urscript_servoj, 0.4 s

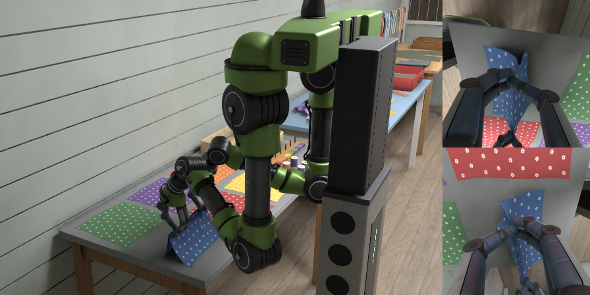R joints -25 -9 124 -16 -79 -157, 428 -92 100, 0 0 -100, -100 0 0, 0, tips 0 -6 140, 12 1 144, -12 3 143. L joints -27 -8 124 -17 -79 -155, 428 78 100, 0 0 -100, 100 -1 0, 0, tips 0 -6 139, 12 -14 144, -12 -14 144. Torso joints 645. Base. Camera -401 1235 897, 46 -82 -35, -87 -49 -1
servoj([-0.4388, -0.1571, 2.1719, -0.2853, -1.3711, -2.7353]) # right
rq_move(255) # right
set_thumb([0.000, -0.006, 0.140]) # right
set_index([0.012, 0.001, 0.144]) # right
set_middle([-0.012, 0.003, 0.143]) # right
servoj([-0.4761, -0.1407, 2.1564, -0.3018, -1.3792, -2.7127]) # left
rq_move(255) # left
set_thumb([0.000, -0.006, 0.139]) # left
set_index([0.012, -0.014, 0.144]) # left
set_middle([-0.012, -0.014, 0.144]) # left
set_torso([0.645])
set_base([0.000, 0.000, 0.0000])

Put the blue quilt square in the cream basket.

servoj([-0.4383, -0.0990, 2.2651, -0.2799, -1.5201, -2.7783]) # right
set_thumb([0.000, 0.015, 0.127]) # right
set_index([0.012, -0.021, 0.131]) # right
set_middle([-0.012, -0.014, 0.134]) # right
servoj([-0.4751, -0.0844, 2.2497, -0.2959, -1.5247, -2.7586]) # left
set_thumb([0.000, -0.025, 0.125]) # left
set_index([0.012, 0.007, 0.135]) # left
set_middle([-0.012, 0.006, 0.135]) # left
set_base([0.000, 0.000, 0.0001])
